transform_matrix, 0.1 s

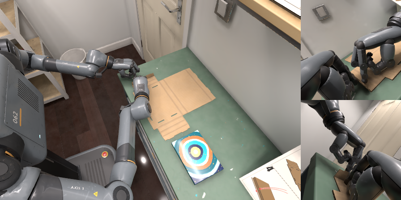R 513 170 12, 20 61 -77, 24 73 64, 0, tips 24 44 81, 24 48 124, 6 44 75, -13 40 67. L 507 207 25, 39 -28 -88, -87 21 -45, 0, tips 23 -43 81, 23 -47 124, 6 -44 75, -13 -40 67. Base. Camera 402 -411 756, 14 53 -84, 93 -36 -6
right matrix: -0.949 0.243 0.201 0.513 0.316 0.726 0.611 0.170 0.003 0.644 -0.765 0.012; gripper: 0.000; thumb: 0.024 0.044 0.081; index: 0.024 0.048 0.124; middle: 0.006 0.044 0.075; ring: -0.013 0.040 0.067
left matrix: -0.305 -0.870 0.387 0.507 -0.939 0.205 -0.277 0.207 0.162 -0.448 -0.879 0.025; gripper: 0.000; thumb: 0.023 -0.043 0.081; index: 0.023 -0.047 0.124; middle: 0.006 -0.044 0.075; ring: -0.013 -0.040 0.067
base: 0.000 0.000 0.000

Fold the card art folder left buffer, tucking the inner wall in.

right matrix: -0.948 0.251 0.198 0.513 0.319 0.739 0.594 0.172 0.003 0.626 -0.780 -0.005; thumb: 0.024 0.045 0.081; index: 0.024 0.042 0.122
left matrix: -0.315 -0.864 0.392 0.508 -0.919 0.173 -0.356 0.223 0.239 -0.472 -0.848 0.025; thumb: 0.023 -0.044 0.081; index: 0.023 -0.053 0.126; middle: 0.006 -0.043 0.075; ring: -0.013 -0.040 0.068
